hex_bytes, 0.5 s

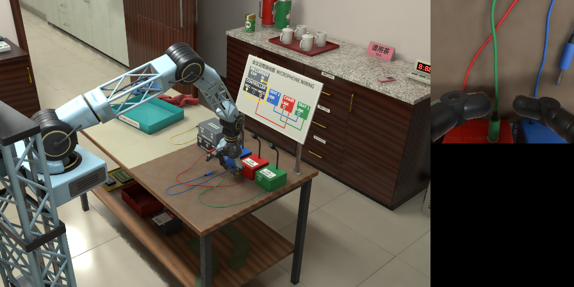R 67 1224 1845, -2 100 9, -65 -9 75, 22, tips 0 -24 158, 30 120 161, 0 21 160, -30 120 161. Base. Camera 1280, 0 51 86, 100 0 0

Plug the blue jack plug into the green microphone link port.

A45BCE896887836844DB58008008008008157F180080080080080D7F7800800800
